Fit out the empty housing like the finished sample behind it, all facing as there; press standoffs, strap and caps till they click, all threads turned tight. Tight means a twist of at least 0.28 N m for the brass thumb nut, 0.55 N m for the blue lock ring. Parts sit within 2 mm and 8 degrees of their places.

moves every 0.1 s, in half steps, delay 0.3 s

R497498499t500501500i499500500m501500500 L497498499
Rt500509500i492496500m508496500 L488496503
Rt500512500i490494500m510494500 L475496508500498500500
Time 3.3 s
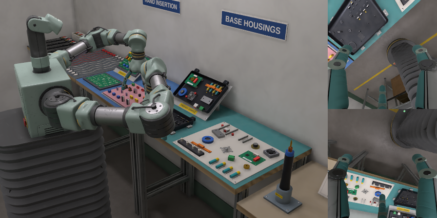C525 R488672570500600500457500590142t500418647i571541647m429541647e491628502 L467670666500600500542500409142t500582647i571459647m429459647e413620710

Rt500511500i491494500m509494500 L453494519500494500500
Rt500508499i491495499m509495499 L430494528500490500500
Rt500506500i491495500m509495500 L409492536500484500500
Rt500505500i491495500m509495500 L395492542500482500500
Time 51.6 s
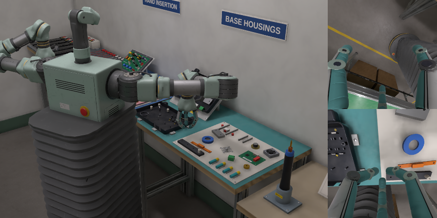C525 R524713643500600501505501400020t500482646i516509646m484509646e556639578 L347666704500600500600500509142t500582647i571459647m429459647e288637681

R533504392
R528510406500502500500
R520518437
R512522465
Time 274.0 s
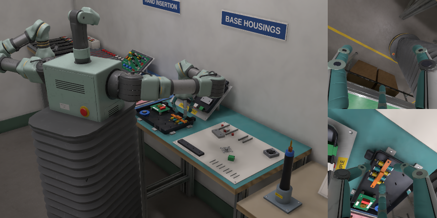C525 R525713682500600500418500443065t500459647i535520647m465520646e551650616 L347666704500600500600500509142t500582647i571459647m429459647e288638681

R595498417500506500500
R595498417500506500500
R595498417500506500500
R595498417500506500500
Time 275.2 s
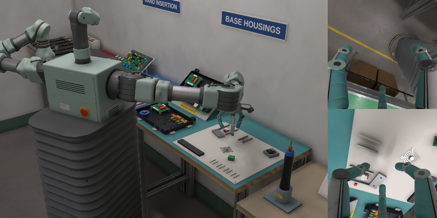C525 R579713637499600500411499454067t500458647i536521647m464521646e555644571 L347666704500600500600500509142t500582647i571459647m429459647e288637681

R593498418499506498500
R593500418499506498500
R590502420
R580514431500504500500
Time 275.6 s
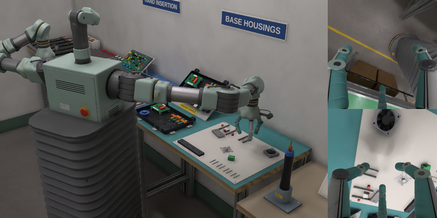C525 R597713621500600500409500458067t500458647i536521647m464521646e554643566 L347665704500600500600500509142t500582647i571459647m429459647e288637681

R565528445
R538536466501502497500
R516534484
R504520495499502498500
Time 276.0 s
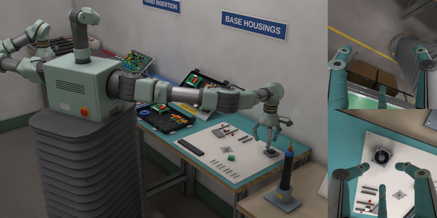C525 R612716608499600500408499460067t500458647i536521647m464521646e555645570 L347665704500600500600500509142t500582647i571459647m429459647e288637681

R499506498
hold
hold
hold
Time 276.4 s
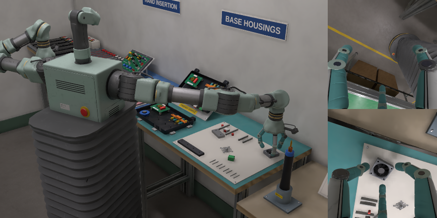C525 R615721606500600500408500461067t500458647i536521647m464521646e555647572 L347665704500600500600500509142t500582647i571459647m429459647e288637681

hold
hold
R497496499
R496496500
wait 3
R497506499
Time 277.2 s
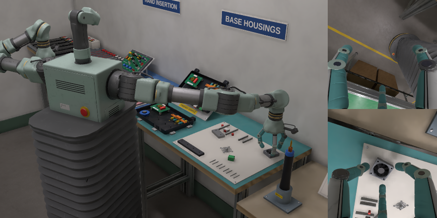C525 R614721606500600500408500461067t500458647i536521647m464521646e555647572 L347665704500600500600500509142t500582647i571459647m429459647e288637681

R496516500502500499500
R496524500
R497522499
R499514498
hold
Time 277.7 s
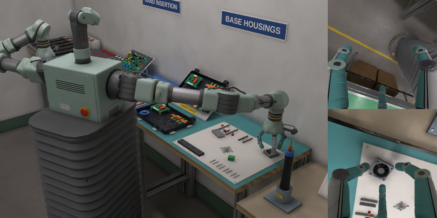C525 R614723607500600500408500461067t500458647i536521647m464521646e555648572 L347665704500600500600500509142t500582647i571459647m429459647e288637681

hold
hold
Rt500505500i496498500m504498500
hold
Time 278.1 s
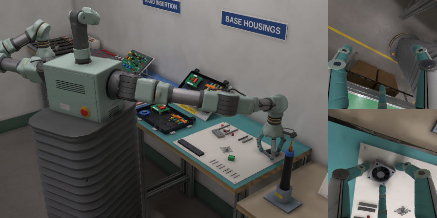C525 R614726607500600500408500461067t500458647i536521647m464521646e555649572 L347665704500600500600500509142t500582647i571459647m429459647e288637681

Rt500505500i496498500m504497500
Rt500505500i496497500m504497500
Rt500505500i496497500m504497500
Rt500501500i499499500m501500500
Rt500505498i494497498m506497498
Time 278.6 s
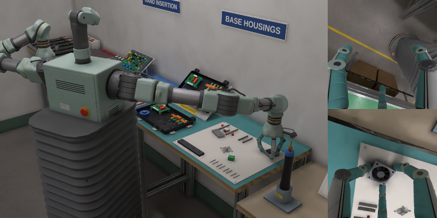C525 R614726607500600500408500461057t500464647i532518647m468518647e555649572 L347665704500600500600500509142t500582647i571459647m429459647e288637681

Rt500509497i488494496m511494496
Rt500512496i485492495m515492495
Rt500510497
R497490499
R497480499
R494462501
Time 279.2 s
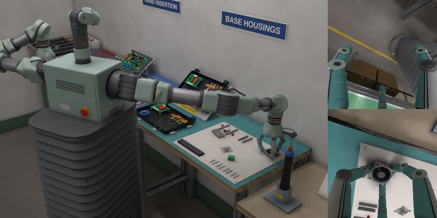C525 R614726607500600500408500461053t500467646i531518646m470518646e555649572 L347665704500600500600500509142t500582647i571459647m429459647e288637681

R489446504500498500500
R469440519
R439446539500496500500
R414462554
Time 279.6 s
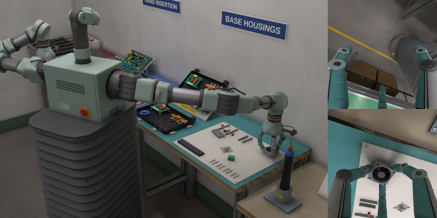C525 R613719607500600500408500461053t500467646i531518646m470518646e555646570 L348665704500600500600500509142t500582647i571459647m429459647e288637681

R400480562500496500500
R396492567501496502500
R394498568501496502500
R395498570501496502500e504494511
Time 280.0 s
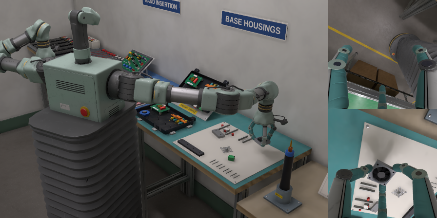C525 R600713616501600500409501459053t500467646i531518646m470518646e553643563 L347665704500600500600500509142t500582647i571459647m429459647e288637681

R394498568500494500500e505496520
R394496568501494502500
R393498567501494502500
R394498568501494502500i485494496
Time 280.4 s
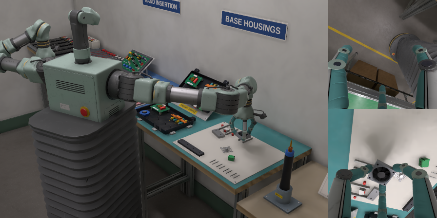C525 R581713629501600500410501456053t500467646i531518646m470518646e554642564 L347665704500600500600500509142t500582647i571459647m429459647e288637681

R394498568500494500500
R397498569500494500500
R396498567500494500500
R396496567501494502500
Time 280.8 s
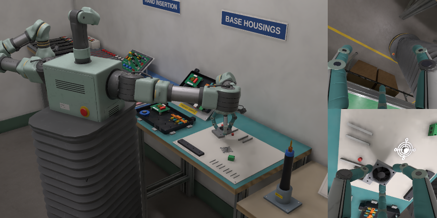C525 R561713642501600500412501453053t500467646i530518646m469517646e555644572 L347666704500600500600500509142t500582647i571459647m429459647e288637681

R396496567501494502500
R396498567501494502500
R396498567501494502500
R396498567501494502500
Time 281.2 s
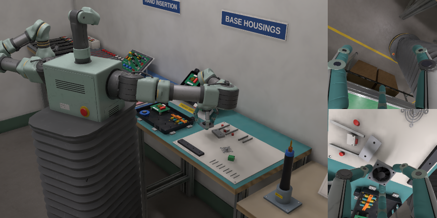C525 R542713655501600500414501450053t500467646i530518646m469517646e556647586 L347666704500600500600500509142t500582647i571459647m429459647e288637681

R396496567500494500500
R396498567500494500500
R396498567
R396498567501496502500
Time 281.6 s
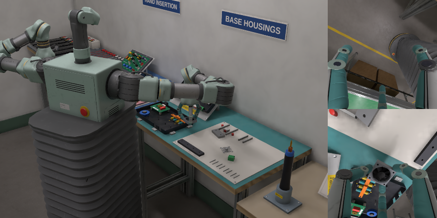C525 R522713668500600500416500446053t500467646i530518646m469517646e554651605 L347666704500600500600500509142t500582647i571459647m429459647e288637681

R396496567501496502500
R397498566500494500500m515494496
R397498566
R404504562500496500500
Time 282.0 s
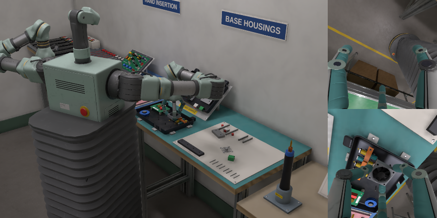C525 R502713681500600500417500444053t500467646i530518646m469517646e547654626 L347666704500600500600500509142t500582647i571459647m429459647e288637681

R415514553
R438524537501498502500
R465528519503498501500
R490524506
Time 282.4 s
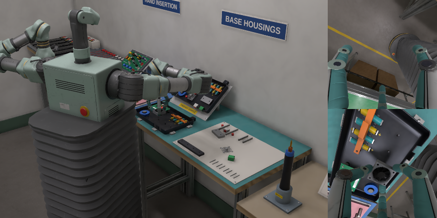C525 R484714693500600499419500442053t500467646i530518646m470518646e535656644 L347666704500600500600500509142t500582647i571459647m429459647e288637681

R499514498
hold
hold
hold
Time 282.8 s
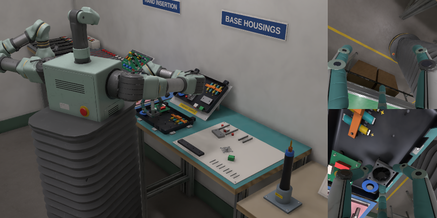C525 R480719696500600500419500441053t500467646i530518646m470518646e531659647 L347666704500600500600500509142t500582647i571459647m429459647e288637681

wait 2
R502498496
hold
R502498496
hold
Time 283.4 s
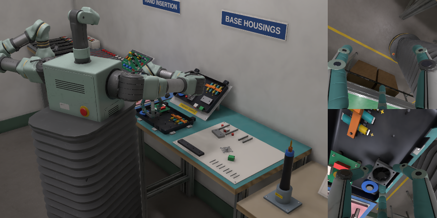C525 R480719696500600501419500441053t500467646i530518646m470518646e531660647 L347666704500600500600500509142t500582647i571459647m429459647e288637681

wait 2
R502500499498500501500
R502502499
R501504497
R500506496
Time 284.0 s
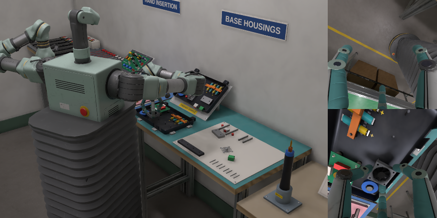C525 R480719696500600500419500441053t500467646i530518646m470518646e531660647 L347666704500600500600500509142t500582647i571459647m429459647e288637681

R501506497
hold
hold
hold
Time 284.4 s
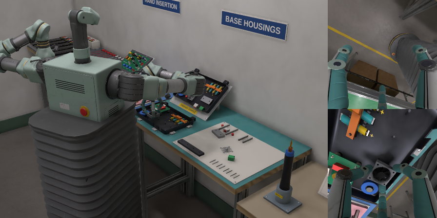C525 R480720696500600500419500441053t500467646i530518646m470518646e531660647 L347666704500600500600500509142t500582647i571459647m429459647e288637681

R501506497
R501512497
R501516497
R501516497t500508498i485494495m516494495
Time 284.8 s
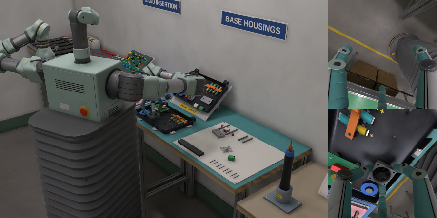C525 R480721696500600500419500441053t500467646i530518646m469518646e531661647 L347666704500600500600500509142t500582647i571459647m429459647e288637681

R501512497
hold
hold
hold
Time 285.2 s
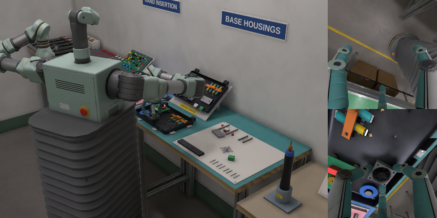C525 R480724696500600500419499441053t500467646i531518646m470518646e530662647 L347666704500600500600500509142t500582647i571459647m429459647e288637681

Rt500504499i492497498m508497498
Rt500501500i499500500m500500501
Rt500499500i501501500m499501500
Rt500497500i502501500m498501500
Rt500496500i502502500m498502500
hold
Ri501501500
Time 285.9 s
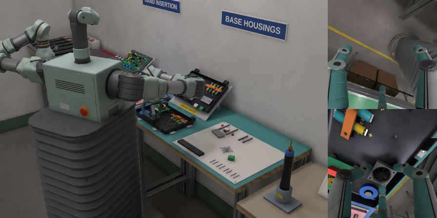C525 R480724696499600500419499441056t500466646i532519646m468519646e530663646 L347666704500600500600500509142t500582647i571459647m429459647e288637681

Rt500498500m499500500
R501492497
R501484497t500498500m499500500
R501474497
R501468497
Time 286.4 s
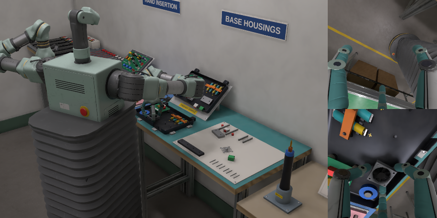C525 R480724696500600500419499441062t500461646i534520646m466520646e530663647 L347666704500600500600500509142t500582647i571459647m429459647e288637681

R501472497
hold
hold
hold
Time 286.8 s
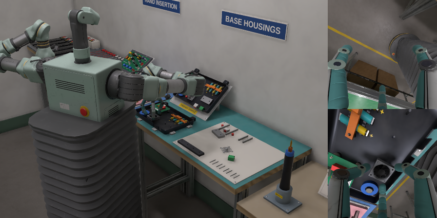C525 R480719696500600500419500441063t500460646i534520646m466520646e531660647 L347666704500600500600500509142t500582647i571459647m429459647e288637681

R502498499500510500500t500503500i497497500m503498500
R502498499500520500500t500511500i490494500m510494500
R502498499500526500500t500511500i490494500
R502498499502528499500t500510500i491495500m509494500
R502498499502528499500t500507498i491494497m510494497
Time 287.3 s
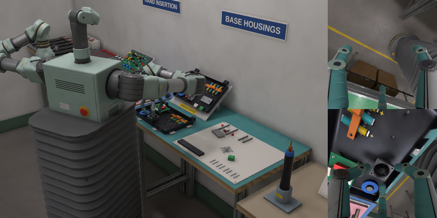C525 R480719696500600500416500446056t500464646i531518646m469518646e531660647 L347666704500600500600500509142t500582647i571459647m429459647e288637681

R502498499500526500500t500502500i498499500m502499500
R501498497500516500500t500506498i491495497m509495497
Rt500515494i481489490m518489490
Rt500501500i498499500m502499500
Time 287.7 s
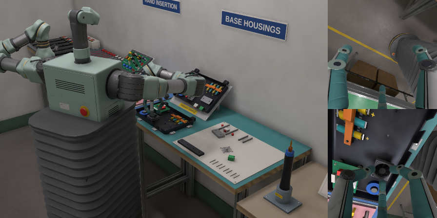C525 R480719696500600500409500460033t500474645i521512645m479512645e531661647 L347666704500600500600500509142t500582647i571459647m429459647e288637681

R502500499t500494503i508505504m492505504
R502502499
R501506497
R501510497
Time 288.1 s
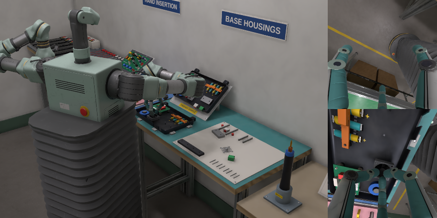C525 R480719696500600500407500464014t500481643i511507642m488507642e531662647 L347666704500600500600500509142t500582647i571459647m429459647e288637681

R501514497
R501518497i501500500
R502522496m498501501
R502526496m497501502
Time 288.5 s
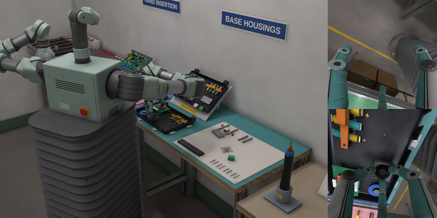C525 R480721697500600500407500464033t500475646i521513646m480512646e530663647 L347666704500600500600500509142t500582647i571459647m429459647e288637681

R502528496m496502503
R504530495m495502503
R502528496i500501501m495502503
R503530493i500501502m494503504
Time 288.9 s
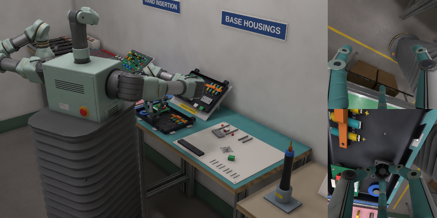C525 R480722697499600501407500464033t500474646i522512646m480511645e530664646 L347666704500600500600500509142t500582647i571459647m429459647e288637681

R503530493m493503504
R503530493t500502500i500501502m498500502
R503528493t500506498i497499499m503498499
R503520493t500508498i495497499m506496498
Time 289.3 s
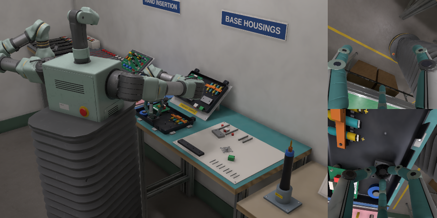C525 R480723697500600501407500464030t500475646i519510644m481511645e530664646 L347666704500600500600500509142t500582647i571459647m429459647e289637681

R503510493t500506498i496498499m505496499
R499500491t500506498i497498499m504496499
R498492492t500503499i500500501m501498500
R498490492t500501500i503501501m497501501
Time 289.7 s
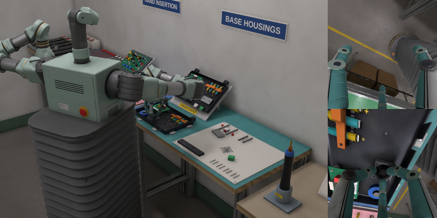C525 R481723697500600501407501464022t500478645i515509643m485510643e530664646 L347666704500600500600500509142t500582647i571459647m429459647e289637681

Rt500495502i508504504m492505504
Ri507504503
hold
hold
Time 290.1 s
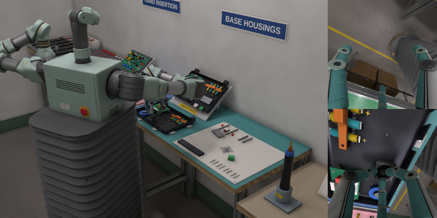C525 R481723697500600500407500464021t500479645i516509644m485509643e530663646 L347666704500600500600500509142t500582647i571459647m429459647e288637681

R501498497
Rt500501500
Rm499500500
R501494497
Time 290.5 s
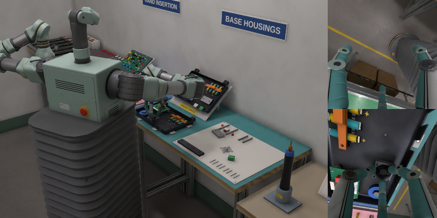C525 R481722697500600500407500464034t500474647i521512646m479512647e530663646 L347666704500600500600500509142t500582647i571459647m429459647e288637681

R501486497
R501474497
R501464497
R502462499
R500464500
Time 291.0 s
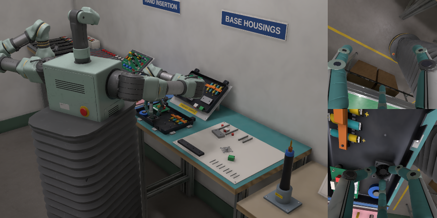C525 R481721696500600500407500464034t500475647i522512646m478512647e531662647 L347666704500600500600500509142t500582647i571459647m429459647e288637681

R499474498
hold
hold
hold
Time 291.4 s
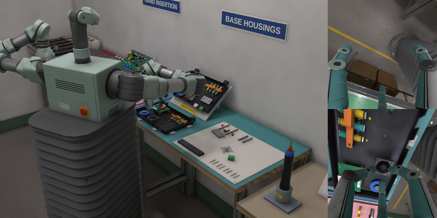C525 R481715697500600500407500464034t500475647i522512646m478512647e531658647 L347666704500600500600500509142t500582647i571459647m429459647e288637681

Rt500499500i501501500
Rt500491503i508504503m493504503
Rt500473505i523513505m477513505
Rt500460503i538522502m461522502
Rt500456497i540524497m459524497
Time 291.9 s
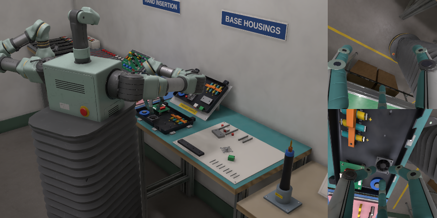C525 R480714697500600500407500464038t500473647i523514647m477513647e531658648 L347666704500600500600500509142t500582647i571459647m429459647e288637681

Ri529517495
Rt500482496
Rt500492498m495503498
hold
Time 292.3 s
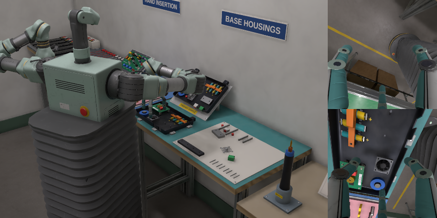C525 R480714697500600500407500464140t500422648i568539648m432539648e531658648 L347666704500600500600500509142t500582647i571459647m429459647e288637681

Rt500500499
R502496496t500512500i494496500m506497500
R506492494t500514500i490494500m510494500
R510490489500502500500t500512500i490494500m509495500
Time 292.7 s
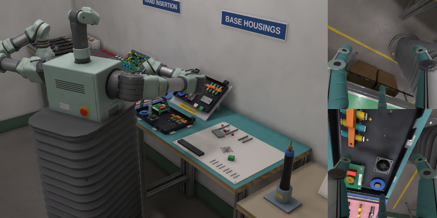C525 R480714697500600500407500464142t500418646i571541647m430541647e531658648 L347666704500600500600500509142t500582647i571459647m429459647e288637681

R519492481t500507500i491495499m508495499
R527496472500502500500t500505500i491495499m509495499
R538498463500504500500t500505500i490494500m509495500
R544498457t500505500i489494500m510494500
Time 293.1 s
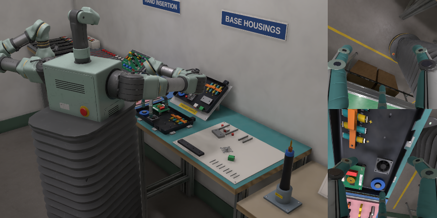C525 R482713695500600500406500465120t500432647i559534647m441534647e533657646 L347666704500600500600500509142t500582647i571459647m429459647e288637681

R552498450500506500500t500506500i489494500m510494500
R555498448500506500500t500507500i490494500m510494500
R558498444500508500500t500508500i489494497m510494499
R559496446500508500500t500508500i490494493m510494495
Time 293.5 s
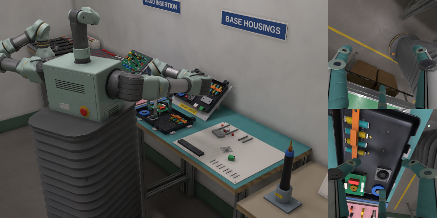C525 R490713688500600500406500467097t500439647i546527646m452527647e539657638 L347666704500600500600500509142t500582647i571459647m429459647e288637681

R559496443500508500500t500509500i489494490m510494491
R559498446500508500500t500509500i489494489m512493487
R558498444500508500500t500511495i490494493m510494491
R559498446500508500500t500512490i491495496m510495495
